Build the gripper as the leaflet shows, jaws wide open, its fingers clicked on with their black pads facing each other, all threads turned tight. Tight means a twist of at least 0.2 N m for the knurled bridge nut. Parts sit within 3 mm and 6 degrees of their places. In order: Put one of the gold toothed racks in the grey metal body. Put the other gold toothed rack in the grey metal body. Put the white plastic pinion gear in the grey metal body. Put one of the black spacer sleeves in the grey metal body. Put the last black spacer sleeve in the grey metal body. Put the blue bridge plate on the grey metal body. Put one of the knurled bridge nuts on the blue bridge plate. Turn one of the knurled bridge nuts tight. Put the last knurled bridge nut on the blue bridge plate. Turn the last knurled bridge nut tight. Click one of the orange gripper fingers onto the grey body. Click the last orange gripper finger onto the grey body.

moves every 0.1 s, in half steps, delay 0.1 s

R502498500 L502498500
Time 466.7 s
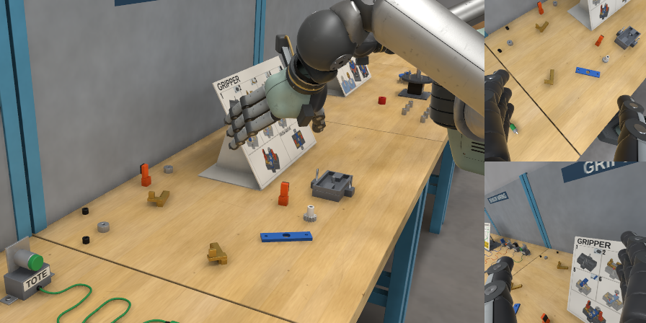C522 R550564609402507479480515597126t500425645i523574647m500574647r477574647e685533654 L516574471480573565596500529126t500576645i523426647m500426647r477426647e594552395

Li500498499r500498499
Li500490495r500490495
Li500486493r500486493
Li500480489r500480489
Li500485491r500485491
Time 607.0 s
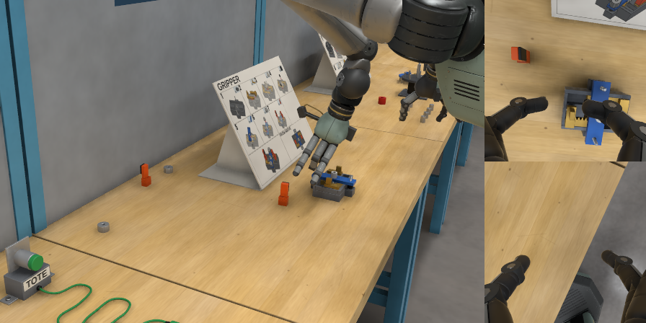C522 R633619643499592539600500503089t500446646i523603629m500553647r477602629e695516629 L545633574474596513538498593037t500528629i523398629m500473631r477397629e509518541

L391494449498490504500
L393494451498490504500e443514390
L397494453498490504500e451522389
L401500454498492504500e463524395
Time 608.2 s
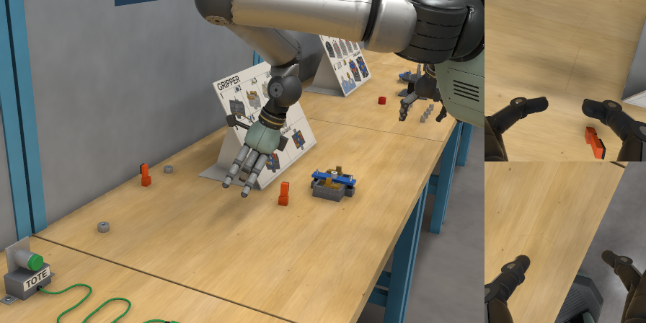C522 R633619642499592539600500503089t500446646i523603629m500553647r477602629e695516630 L508635558469595507527502596037t500528629i523398629m500474631r477397629e492526505

L502498500
L504498500
hold
hold
hold
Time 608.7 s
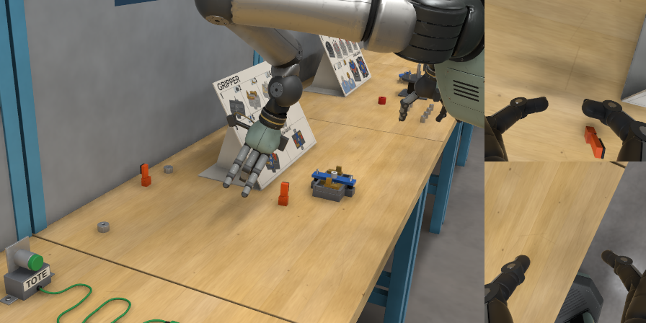C522 R633619643499592539600500503089t500446646i523603629m500553647r477602629e695516629 L508635558469595507527502596037t500528629i523398629m500474631r477397629e492526505

Lt500502502m500499502
Lt500511511m500489510
Lt500529517m500471516
Lt500540514m500464514
Lt500533507m500469506
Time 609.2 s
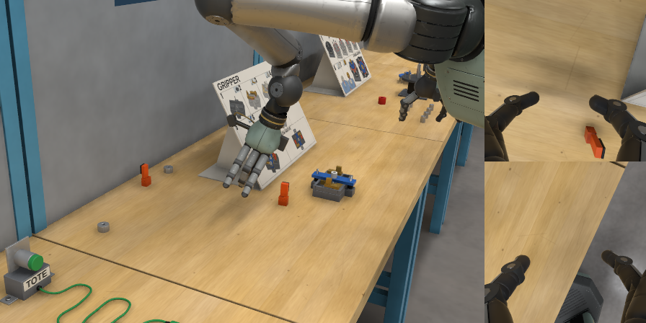C522 R633619642499592539600500503089t500446646i523603629m500553647r477602629e695516629 L508635558469595507527502596073t500545643i523398629m500454644r477397629e492526505

Lm500482501
Lt500512498m500489499
hold
hold
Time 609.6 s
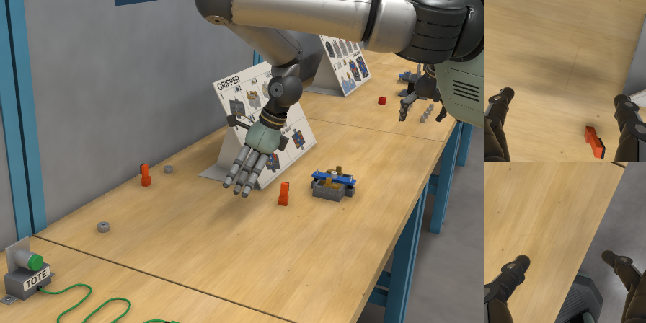C522 R633619642499592539600500503089t500446646i523603629m500553647r477602629e695516629 L508635558469595507527502596126t500573646i523398629m500427647r477397629e492526505

L477500489500496502500t500497500m500504500
L445500475500494502500t500493500m500508500
L412500460498492502500t500490500m500511500e491516419
L391498451498490504500t500490499m500511499e494524409
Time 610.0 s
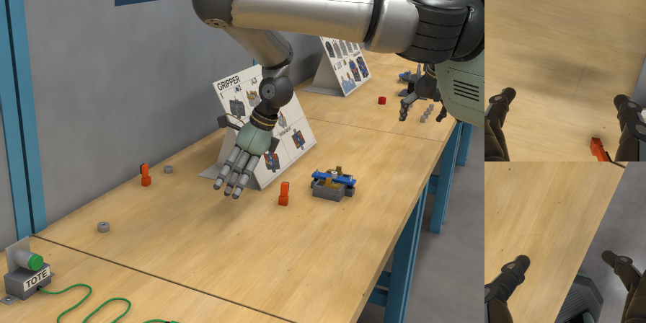C522 R633619643499592539600500503089t500446646i523603629m500553647r477602629e695517629 L497635554467594505523503597116t500568646i523398629m500434647r477397629e491528495

L381498446498490504500t500491499m500510499e500524410
L379500446500490506500t500493499m500510499e503522420
L381500446500490506500t500494500m500510500
L381496448498490506500t500494500m500511500
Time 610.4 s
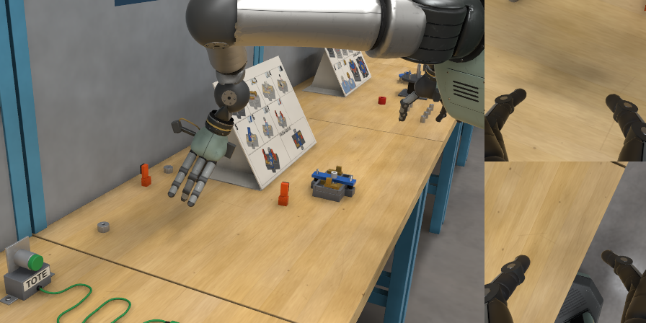C522 R633619642499592539600500503089t500446646i523603629m500553647r477602629e695516629 L473635544464593502517504599097t500560645i523398629m500446646r477397629e491532480

L381496448498488506500t500493500m500512501
L379498448500488506500t500492499m500512500
L383500449500490506500t500491500m500512500
L391502451500490506500t500491500m500512500
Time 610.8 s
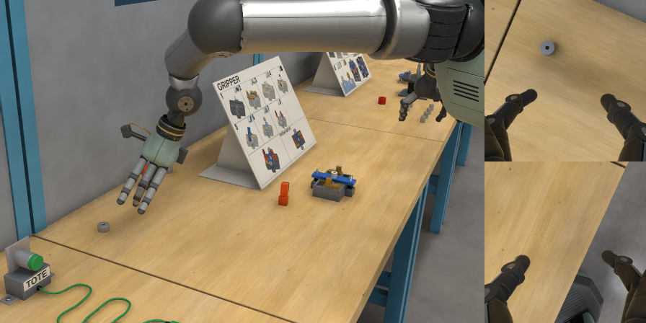C522 R633619642499592539600500503089t500446646i523603629m500553647r477602629e695516629 L443635531461592497507506600073t500552645i523398629m500461647r477397629e492534471

L424508467500494506500t500491500m500512500
L457514481500496504500t500491500m500505500
L486510493t500491500m500505500
Lt500491500m500503500
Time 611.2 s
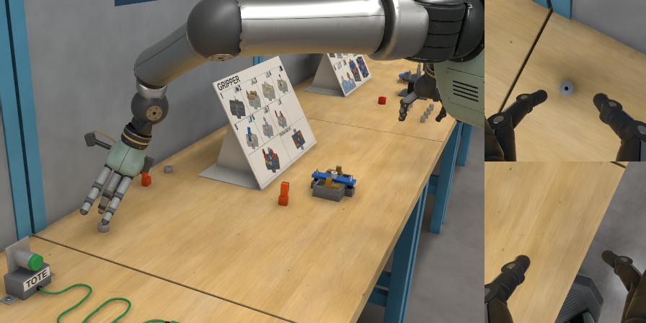C522 R633619642499592539600500503089t500446646i523603629m500553647r477602629e695516629 L431638526460591496504506600054t500542645i523398629m500470647r477397629e492536473

Lt500489500m500503500
L504496498500500502500t500489500
Lt500495499i500501501m500510498r500501501
L502498500t500499500i500499500m500501500r500500501
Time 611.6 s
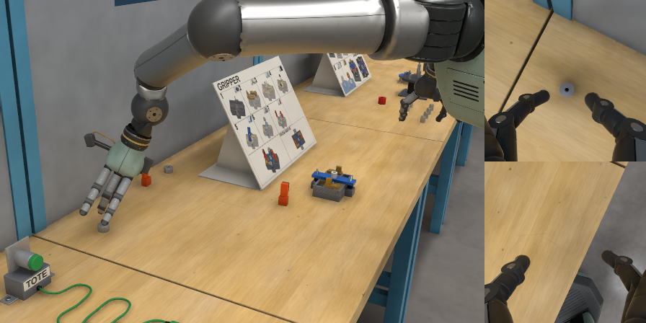C522 R633619642499592539600500503089t500446646i523603629m500553647r477602629e695516629 L431638526459591496504506600041t500532645i523398629m500473647r477397629e492536472

L502500500t500498500m500499500
L500508500t500497500
L498516498
L498528498r500498498
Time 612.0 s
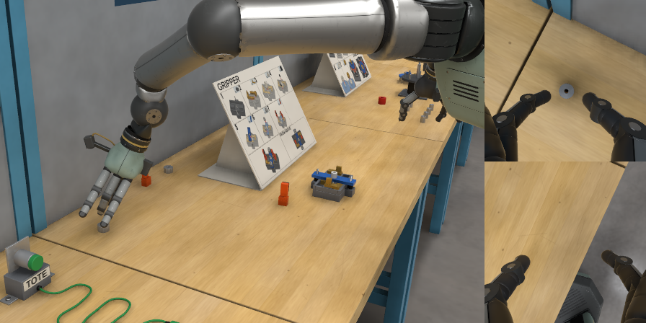C522 R633619642499592539600500503089t500446646i523603629m500553647r477602629e695516629 L431640527459591496504506600038t500530645i523398630m500474646r477399631e492536474

L496536498r500498498
L496536498t500499500
L500532500
L502522498
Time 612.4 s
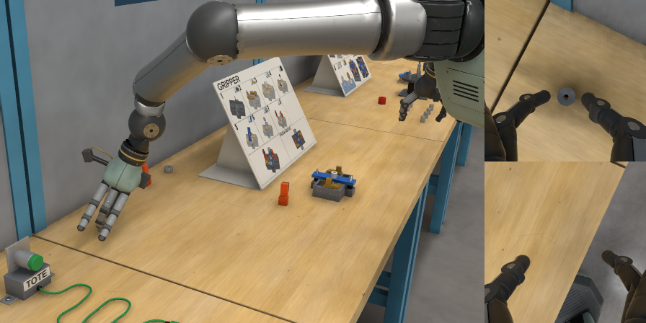C522 R633619642499592539600500503089t500446646i523603629m500553647r477602629e695516629 L429649526459591495503507600037t500529645i523399630m500474646r477399631e491539478

L502514498r500497497
L502506498
hold
hold
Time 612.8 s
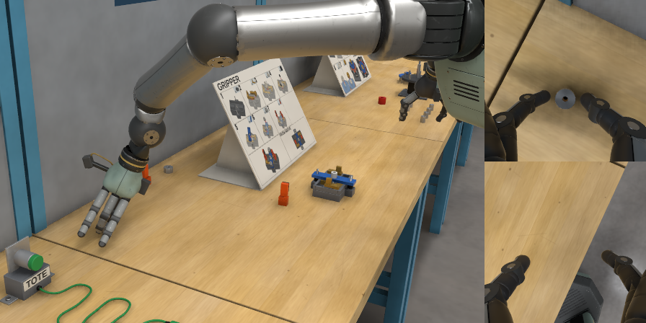C522 R633619642499592539600500503089t500446646i523603629m500553647r477602629e695516629 L429650527459591496503506600036t500528644i523399630m500474646r477399631e491539479

hold
L504500496t500498500m500503500r500498498
L506498494t500494500m500506500
Lt500491500m500510500
Lt500489500m500510500
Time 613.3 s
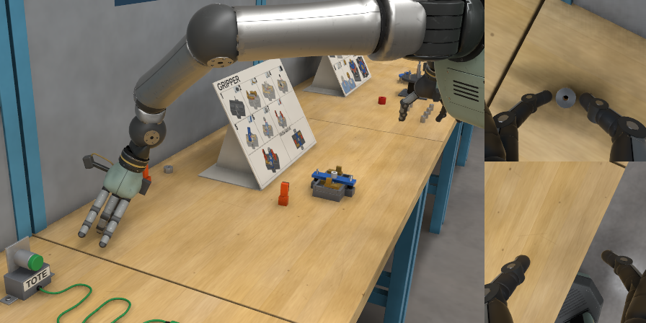C522 R633619642499592539600500503089t500446646i523603629m500553647r477602629e695516630 L430650526459591496503506600030t500525644i523399630m500478646r477400631e491539478

Lt500495499i500500499m500508498r500498498
Lt500488496i500502502m500519492r500501501
Lt500481491i500505504m500530484r500504503
Lt500485494i500507505m500523490r500506505
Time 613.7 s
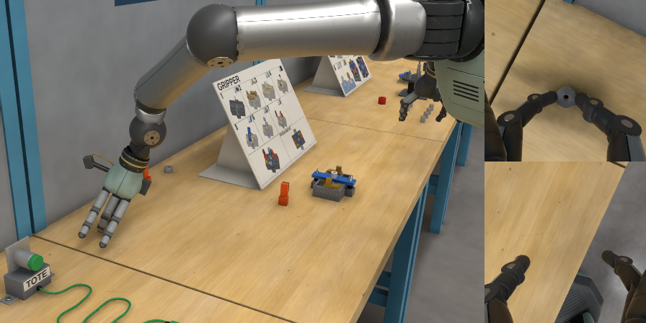C522 R633619642499592539600500503089t500446646i523603629m500553647r477602629e695516630 L430650526459591496503506600018t500520644i523402633m500484645r477402633e491539478

Lt500491497i500508506m500513495r500507505
Li500507505r500507505
L502492500i500507504r500506504
L504484500500502500500i500506503r500506504
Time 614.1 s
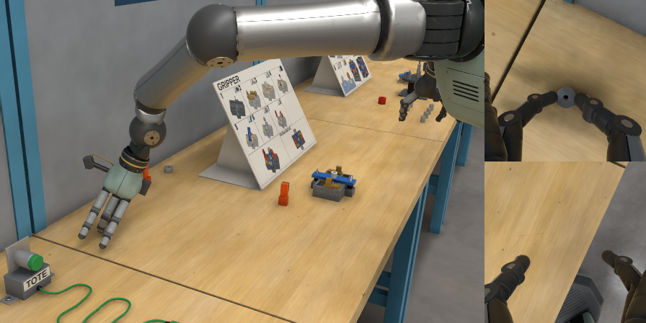C522 R633619642499592539600500503089t500446646i523603629m500553647r477602629e695516629 L430650526459591496503506600019t500520644i523410639m500484646r477409638e491539478

L518464505498506498500i500505503r500505503
L537450510498510496500i500507503
L575456525498522494500t500490496i500506503m500516494r500502501
L608472539497534492500t500487495m500519492r500502501
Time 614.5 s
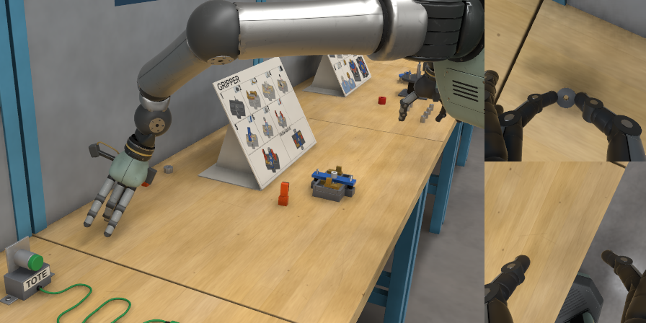C522 R633619642499592539600500503089t500446646i523603629m500553647r477602629e695516629 L438642529461592499513507599019t500520644i523419644m500484646r477415642e492537471

L623482546495540490500t500485494i500503502m500522490r500503501
L625486546495540490500t500483493m500526488
L623486546497540490500t500481491i500502501m500529485r500503501
L627486546499542490500t500479490m500531483r500504502e495492510
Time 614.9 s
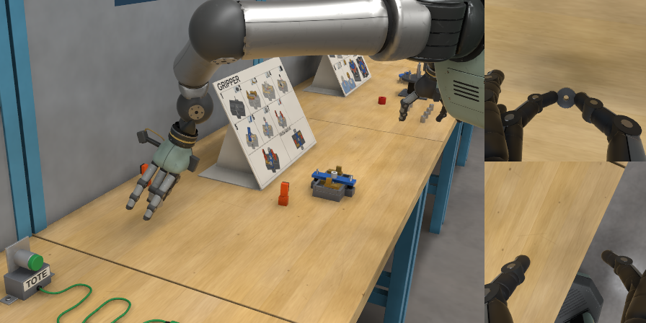C522 R633619642499592539600500503089t500446646i523603629m500553647r477602629e695516629 L465639539468594506542509590018t500520644i523422645m500484646r477418643e493536469

L625486546501542492500r500504502e495488520
L623486546500542494500e494494528
L627486546500542494500t500482492m500528485r500502501e492498538
L627486546500542494500t500484494i500501500m500525488e491496550
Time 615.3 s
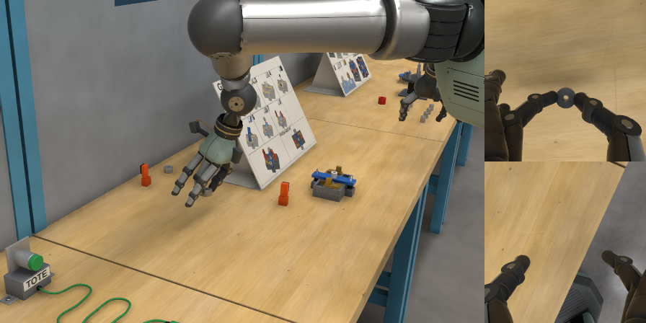C522 R633619642499592539600500503089t500446646i523603629m500553647r477602629e695516630 L492636549475596515569506572017t500519644i523422645m500484646r477422645e492535474

L625486546502542496500t500486495m500522490r500502500e494492560
L625486546502542496500t500489496m500519492
L623486544504542496500t500492497m500513495
L623486544506542498500r500499500
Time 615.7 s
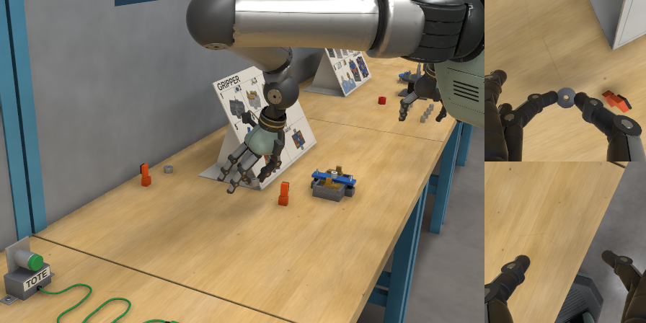C522 R633619643499592539600500503089t500446646i523603629m500553647r477602629e695516629 L518633559483596524588504548018t500520644i523423645m500484646r477424645e490533488

L625484546506542500500i500499500e505494605
L625484548506542500500e513490617
L625486548508542503500t500491497e524496622
L625486546508540503500e536500625
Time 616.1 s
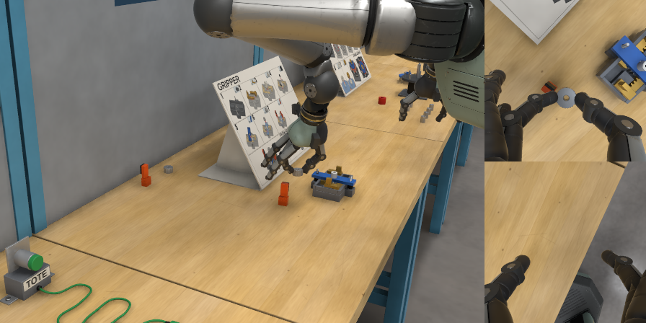C522 R633619643499592539600500503089t500446646i523603629m500553647r477602629e695516629 L545630569491594532598503518019t500520644i523422645m500484646r477423645e493532512

L625486544510540503500e546500623
L617490543510540505500
L598506534508532504500
L576520527508524503500
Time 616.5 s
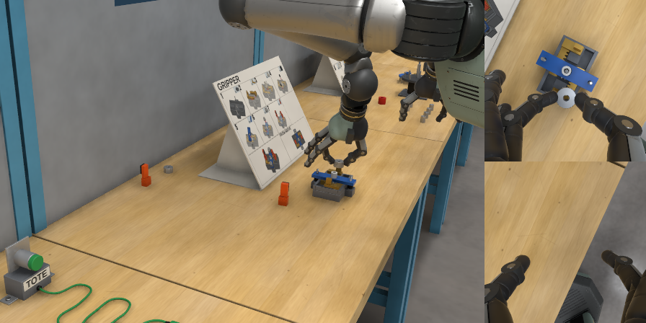C522 R633619643499592539600500503089t500446646i523603629m500553647r477602629e695516629 L570629578498592539599506491019t500520644i523422645m500484646r477423645e505533538

L541530513504514500500t500490496m500515494
L512530501502506500500
L498520496t500491497m500513495
hold
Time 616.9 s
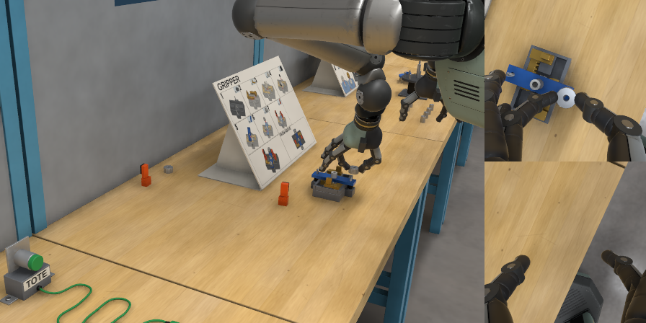C522 R633619643499592539600500503089t500446646i523603629m500553647r477602629e695516629 L576635580500591541599507484019t500520644i523422645m500484646r477423645e508539542

hold
hold
L500498498502500498500
L498500498
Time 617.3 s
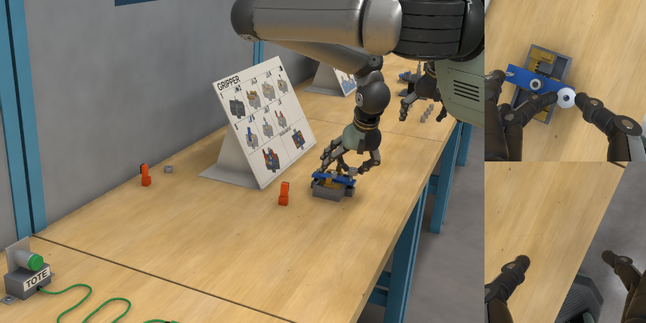C522 R633619643499592539600500503089t500446646i523603629m500553647r477602629e695516629 L576635581501591542599506484019t500520644i523422645m500484646r477423645e507540540

L498502498502498500500
L500504498502498500500
L500506498
L500506498
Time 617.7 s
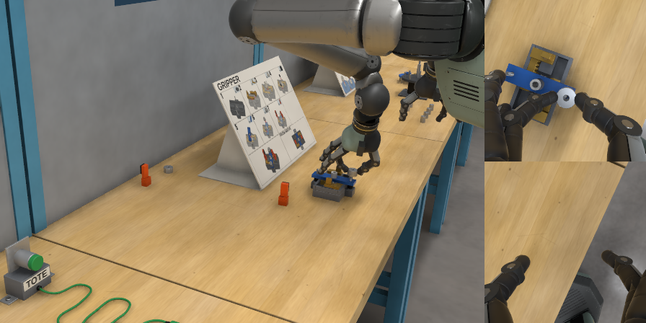C522 R633619643499592539600500503089t500446646i523603629m500553647r477602629e695516629 L575636581501590543599506485019t500520644i523422645m500484646r477423645e507541540

L500506498
hold
L502502498
hold
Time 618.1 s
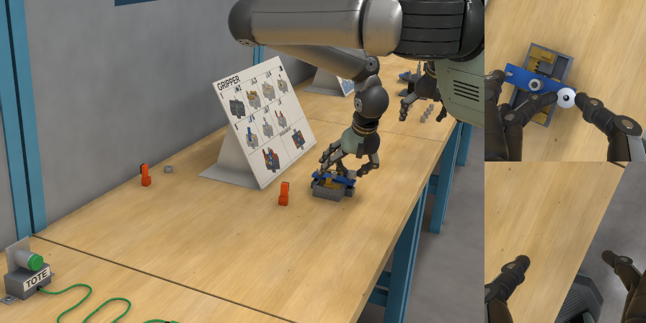C522 R633619643499592539600500503089t500446646i523603629m500553647r477602629e695516629 L575637581501590543599506485019t500520644i523422645m500484646r477423645e506542539

hold
hold
L500502498
L500506498
L502506498
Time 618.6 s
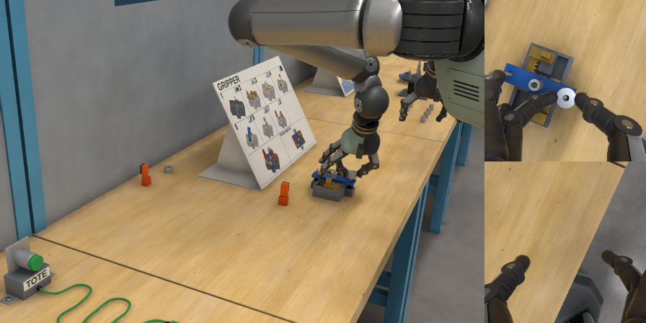C522 R633619643499592539600500503089t500446646i523603629m500553647r477602629e695516629 L575638581501590543599506485019t500520644i523422645m500484646r477423645e506542539

L502504498
L502502498
Lt500489496m500518493
Lt500487495m500521491
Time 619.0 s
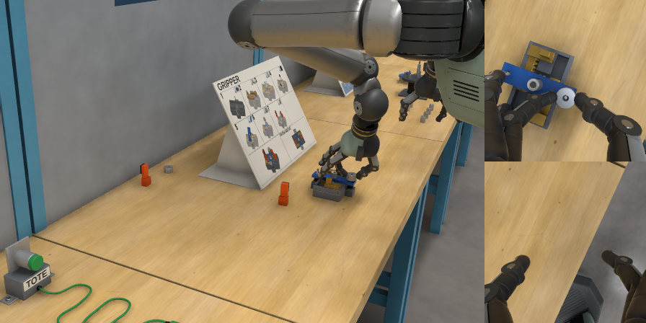C522 R633619643499592539600500503089t500446646i523603629m500553647r477602629e695516629 L575639581501590543599506485018t500519644i523422645m500483646r477423645e506543539

Lt500484494m500525489
Lt500487495m500520491
Lt500496499m500507498
Lt500501500m500499500
Lt500501500
Lt500502500
L500500498m500500499
Lt500504500m500498500
Lm500497500
Lt500502500
Li500490495m500497500r500489495
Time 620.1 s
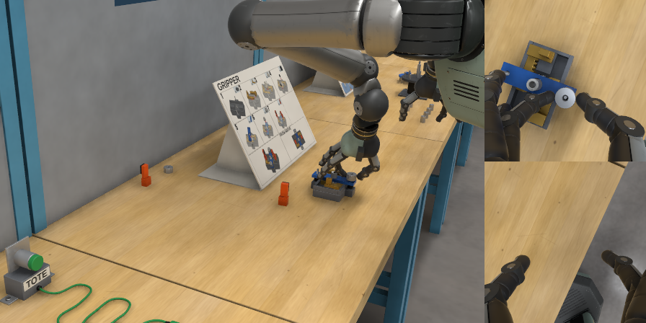C522 R633619643499592539600500503089t500446646i523603629m500553647r477602629e695516629 L575639581501590543599506485026t500523644i523422645m500479646r477423645e506543539

Lt500501500i500486492r500486492
Lt500501501i500483489r500483489
Li500487491m500499501r500485489
Lt500501501i500489492
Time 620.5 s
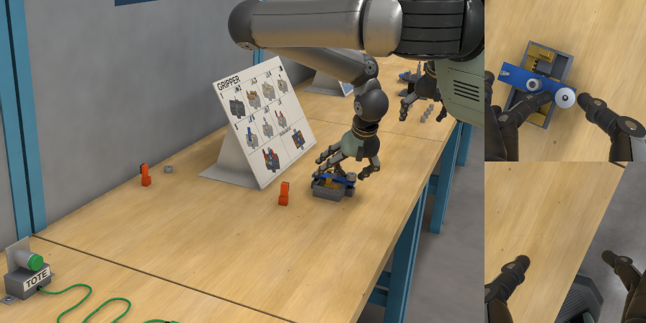C522 R633619643499592539600500503089t500446646i523603629m500553647r477602629e695516629 L575639581501590543599506485030t500525644i523408637m500477646r477408637e506543539

Lr500493495
Li500495496r500496497
L500496498r500498498
L500490498
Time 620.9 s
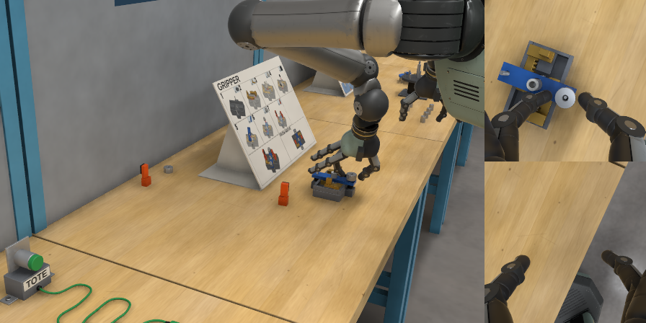C522 R633619643499592539600500503089t500446646i523603629m500553647r477602629e695516629 L575639581501590543599506485031t500525645i523399630m500476647r477398630e506543539

L500482498i500499499
L502476498
L502476498
L502484498
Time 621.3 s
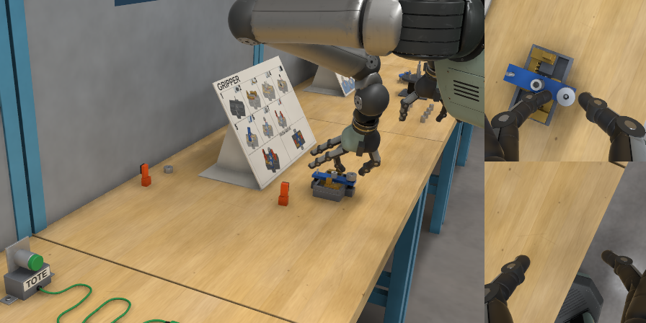C522 R633619643499592539600500503089t500446646i523603629m500553647r477602629e695516629 L575635581501590543599506485031t500525645i523398629m500476647r477398629e506540540

hold
L500498498
hold
L500498498500494498500t500498500m500502500
L502498498497462484500t500494500m500506500e502500506
